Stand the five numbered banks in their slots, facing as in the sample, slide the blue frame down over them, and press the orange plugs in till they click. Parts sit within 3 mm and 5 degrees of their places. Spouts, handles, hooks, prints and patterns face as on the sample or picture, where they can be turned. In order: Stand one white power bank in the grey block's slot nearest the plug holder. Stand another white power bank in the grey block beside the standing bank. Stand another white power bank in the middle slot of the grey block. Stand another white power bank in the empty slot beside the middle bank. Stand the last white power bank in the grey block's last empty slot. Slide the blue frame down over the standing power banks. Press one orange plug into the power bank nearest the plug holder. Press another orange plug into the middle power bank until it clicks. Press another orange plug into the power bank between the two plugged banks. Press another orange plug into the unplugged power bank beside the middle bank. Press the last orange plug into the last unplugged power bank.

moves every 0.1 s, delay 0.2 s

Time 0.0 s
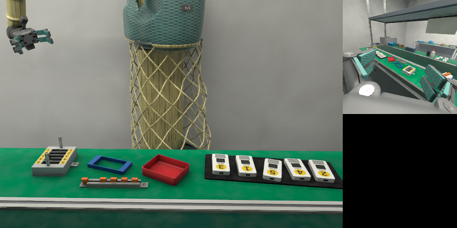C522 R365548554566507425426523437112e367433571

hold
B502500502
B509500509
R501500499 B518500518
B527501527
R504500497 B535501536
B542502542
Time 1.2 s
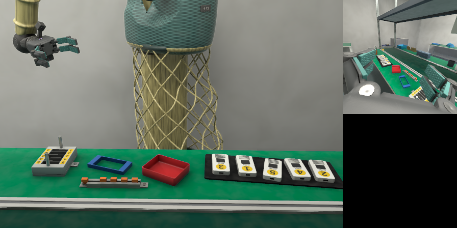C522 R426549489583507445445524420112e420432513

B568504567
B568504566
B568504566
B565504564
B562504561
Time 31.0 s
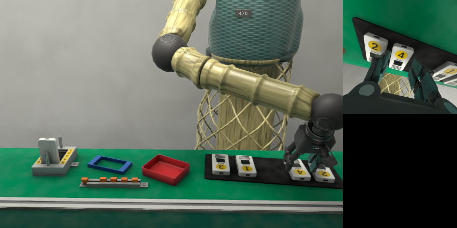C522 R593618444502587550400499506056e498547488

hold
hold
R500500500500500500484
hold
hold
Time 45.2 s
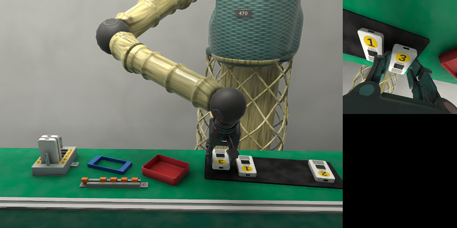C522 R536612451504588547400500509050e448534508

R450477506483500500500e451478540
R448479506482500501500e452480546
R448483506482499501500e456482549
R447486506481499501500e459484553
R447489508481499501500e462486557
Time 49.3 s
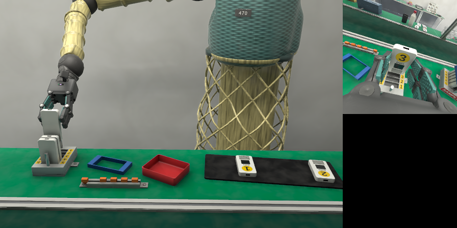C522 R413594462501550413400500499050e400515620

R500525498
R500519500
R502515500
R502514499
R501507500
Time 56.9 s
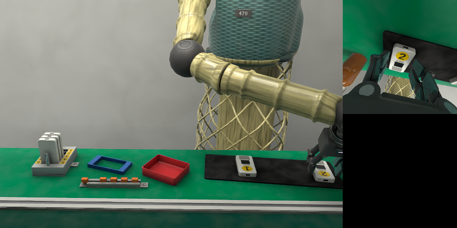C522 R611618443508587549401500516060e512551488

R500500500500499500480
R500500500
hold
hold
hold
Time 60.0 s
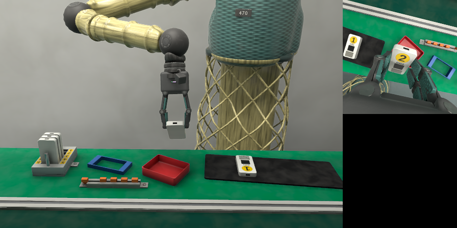C522 R499591459504593464400506505050e408524561

R446496508487500502500
R446496509488500501500
R446496509488499501500
R446497508487499502500e494489555
R446498507487499502500e497491551
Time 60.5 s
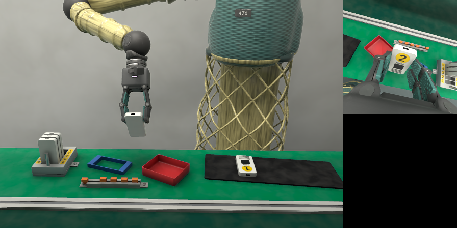C522 R465589463503581441400505502050e399516593

R446499507488500502500
R445499506488500502500
R446501505487500502500
R446503504487500502500
R450505503489500502500
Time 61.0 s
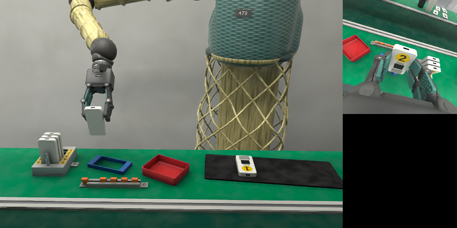C522 R438589466501566425400502500050e398510616

R455505501490500501500
R465504501492500501500
R473502501494500501500
R482500500495500501500
R489501501
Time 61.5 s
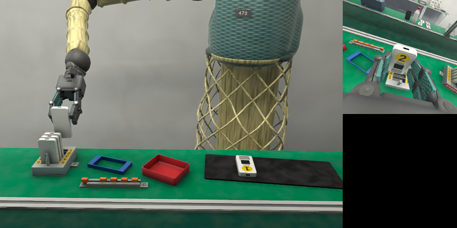C522 R415592467501552415400500499050e399509624

hold
hold
R501498499499500500500
hold
hold
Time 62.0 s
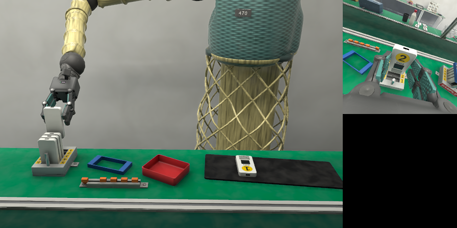C522 R413592467501550414400500499050e400510625

hold
hold
hold
R502499500
hold
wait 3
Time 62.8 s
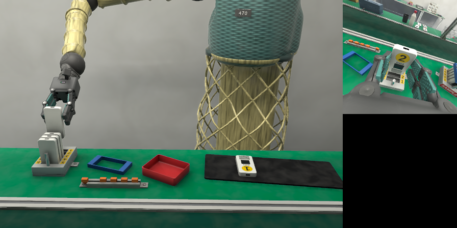C522 R413592467501550413400500499050e400510625

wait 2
R500507497
R500516495
R500524495e503522494
R500527497500500501500
R500525499
R500519499
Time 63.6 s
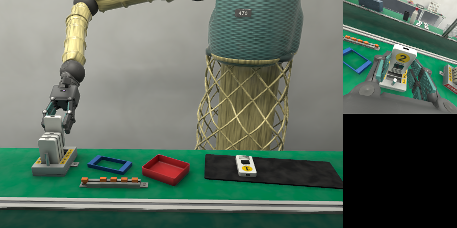C522 R413602465501550414400500499050e401518622

R501515500
R501512501
R500506501
R501501500
hold
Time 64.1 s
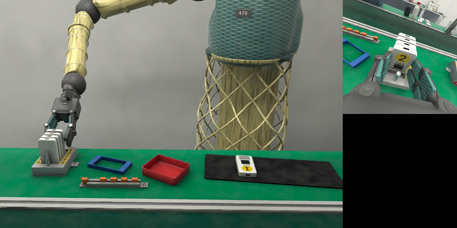C522 R413610465501550413400499499050e402525621

hold
R501499500500500500513
hold
hold
hold
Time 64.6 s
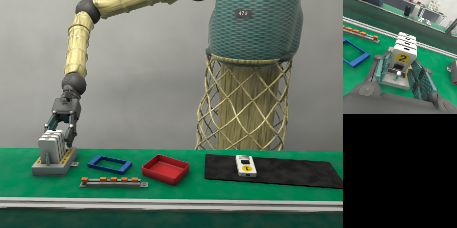C522 R413610465501550414400499499063e402524621

hold
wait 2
R501494505
R501488511
R502482516
R506479517501500500500
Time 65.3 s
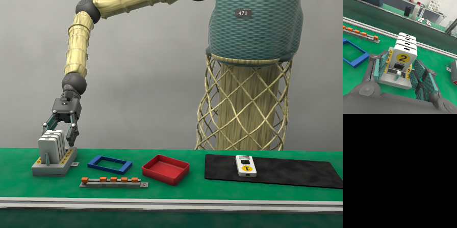C522 R413609467501550414400500499063e402522624

R515481512505500500500
R523485505508500499500e497484500
R530487501510500499500
R542489496513500499500
R550489490515500499497
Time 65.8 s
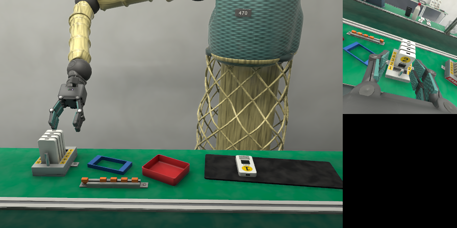C522 R422599473501559419400500499063e400513627

R555493487517500499500
R555496487517500499500e498514458
R555498487517501499500e500519453
R555499486518501499500e502519445
R555499485518501499500e505517439
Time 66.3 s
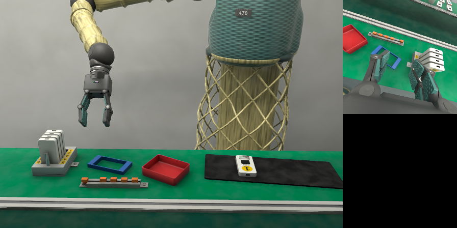C522 R447595468501578437400501500060e399518607

R555500485517501499500e509517436
R556501486517501499500e513516434
R556502486517501499500e517515432
R554502486517501499500e521512432
R555503486518501499500e525511432
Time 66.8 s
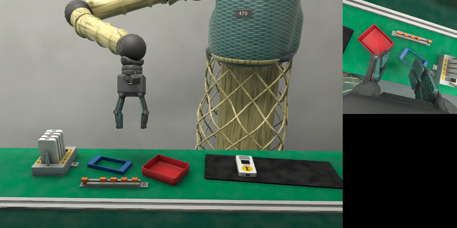C522 R477595461501594466400502502060e405527573

R555503486517500499500e530512434
R555504487517500499500e534512437
R553504487517501499500e537511440
R554505487517501500500e541511442
R554506487517501500500e545511445
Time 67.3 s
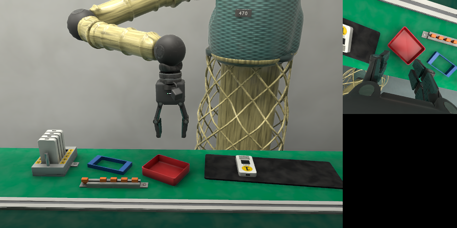C522 R510598453503600501400503505060e422533537

R554506487516501499500e547511450
R553509487516500499500e550512454
R551511488516500500500e551513459
R548513489514501500500e547502461
R541513491512501500500e541495467
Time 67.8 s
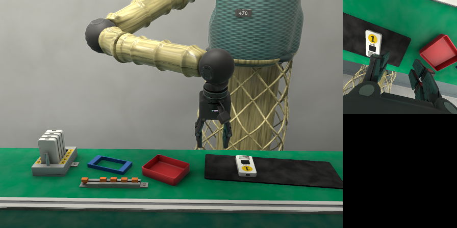C522 R536601447503595530400501506060e449539510

R532510492509500500500e535497475
R525508495507500499500e527496481
R517506497505501499500e518493486
R509503497502501500500e510492491
hold
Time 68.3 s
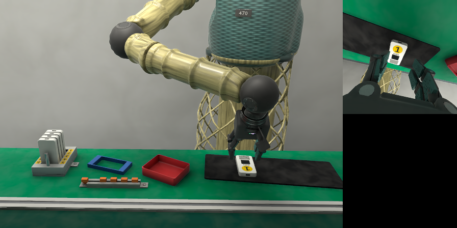C522 R555607443503587549400500507060e467537496

R501500500500500500500
hold
hold
hold
hold
hold
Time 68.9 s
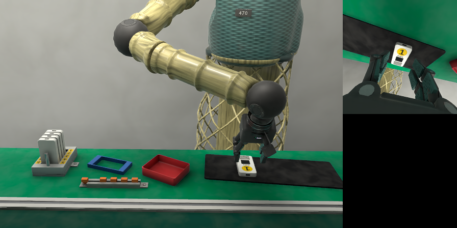C522 R557608442503587550400499508060e468536495

R499500501
hold
hold
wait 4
R501507504
R501515508
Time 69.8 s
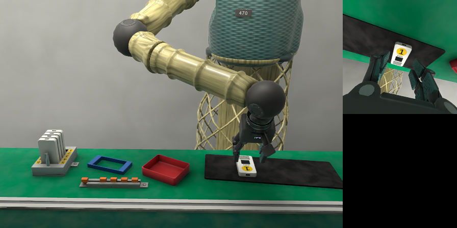C522 R556608443503587550400499508060e468536495

R501520511
R502520512
R502517511500499500500
R501512507
R500506503
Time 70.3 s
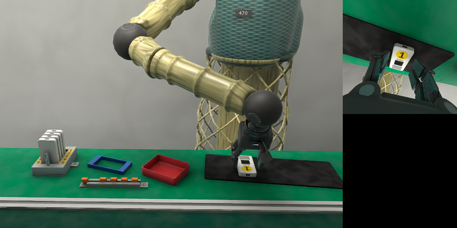C522 R557617448503587550400499508060e467540498

hold
hold
R500500500500500500480
hold
hold
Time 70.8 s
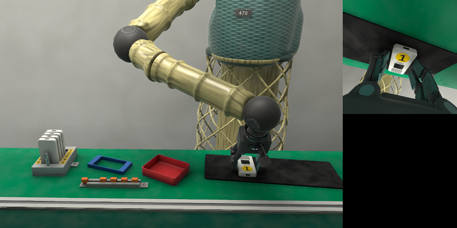C522 R557619449503587550400499507060e467541498

hold
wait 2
R500493500
R500485500
R496478500498500500500
R489474502496500500500e482489506
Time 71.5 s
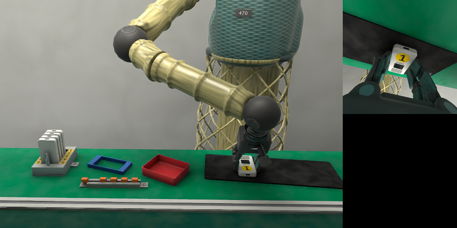C522 R557618449503587550400499507050e466540498

R475474504493500500500
R461476506489500500500
R453478508486500500500
R451480509485499500500e449482536
R450483509485499500500e451485541
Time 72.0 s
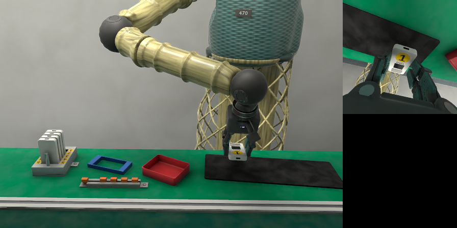C522 R544605451503593536400500507050e446530507

R449487509485500500500e453484544
R449488509485500500500e456485547
R449489510485499501500e459489551
R448490510484499501500
R448492511484499501500
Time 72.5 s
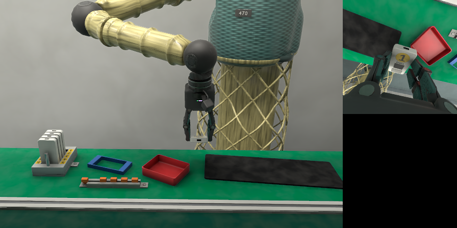C522 R515597456503600507400503505050e421522533

R448492511484500501500
R448492511484500501500e472492563
R448492511484499501500e476495566
R448494511484499501500
R448493511483500501500
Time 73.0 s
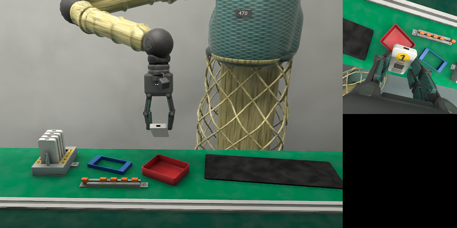C522 R484592462502596473400503503050e404517567

R448494511483500501500
R447494510483500501500
R448495510484499501500e496492560
R447496510484499501500
R446497509483500501500
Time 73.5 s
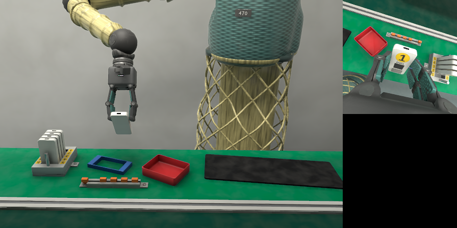C522 R458589467501585447400502501050e398511602

R447499507483500501500
R448502505483500501500
R452504503485500501500
R457506502487500501500
R466505501489501501500
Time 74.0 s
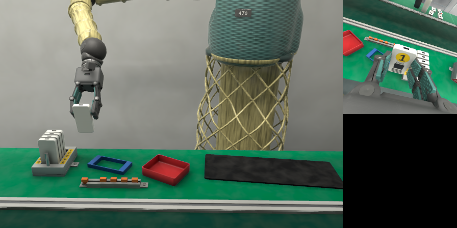C522 R426590471501562422400501499050e399506624

R474504501491501501500
R483502500494500501500
R490501500497500500500
R496500500
hold
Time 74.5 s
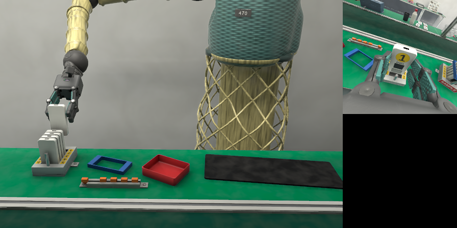C522 R413592472501551414400500499050e400508628

hold
hold
hold
R501499499499500500500
R501498499
hold
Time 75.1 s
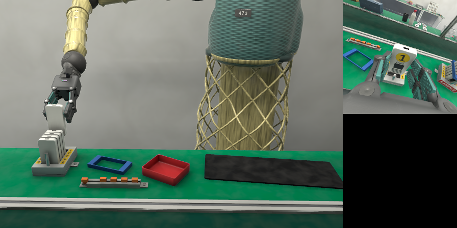C522 R413592471501550413400500499050e400508628

R501498499
hold
R501499500
hold
hold
hold
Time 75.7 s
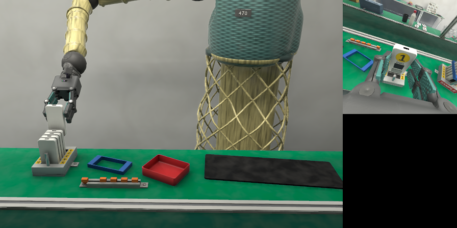C522 R413592471501550413400500499050e400508628

R501507498
R501516496500500501500
R500524496e502520494
R499528499e503522496
R501525501e503519497
R501519501e503516498
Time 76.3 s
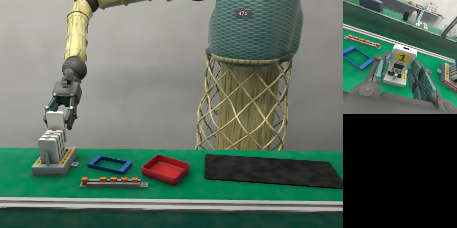C522 R413601470500550414400500499050e401516626

R501515500e503513499
R501512500e503512500
R501507501
hold
R501499500
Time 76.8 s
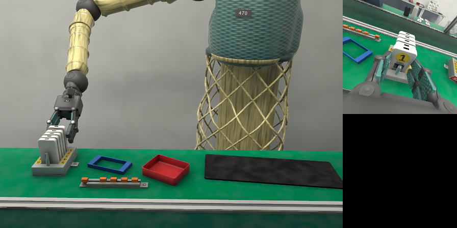C522 R413610470500550413400499499050e402523625

hold
R501499500500500500513
hold
hold
hold
hold
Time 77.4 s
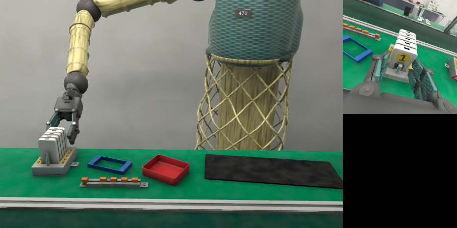C522 R413610470500550413400500499063e402523625

hold
hold
hold
R501494504
R501488510
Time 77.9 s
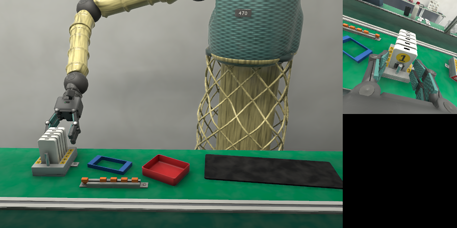C522 R413610470500550413400500499063e402523625

R502481519501499501500
R505478523502498501500
R512481520504496502500
R520487516506494504500e498476509
R523492512507492505509e499484506
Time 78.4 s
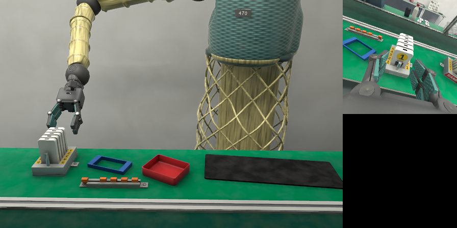C522 R415602479501552415400498497063e401511632

R525497508507490504500e499491500
R526499504507489504500
R524500498508489505500
R524501493509487505500
R523502488509485504500
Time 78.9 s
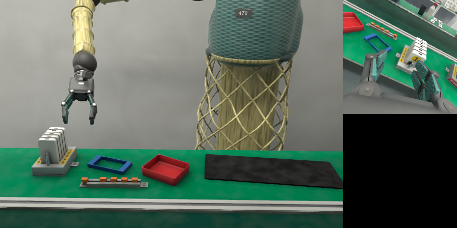C522 R427599483510562423402491480072e400505631

R521503484509484504500
R519503481509484504500
R518503478508483504500
R517504477507482503500
R516504476506482502500
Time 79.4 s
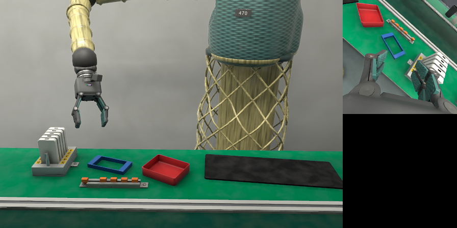C522 R438601475524575439413488452072e398507615

R516504476506483501500
R516504476506482501500
R516505477505482500500
R517506478504482499500
R517508481503483499500
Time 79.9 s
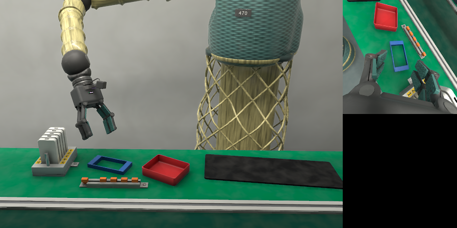C522 R446603462539582459435493424072e398512593

R517509485502485498500
R516508488502487498500
R513506491502489499500
R509505494501493499500
R506503497500496499500
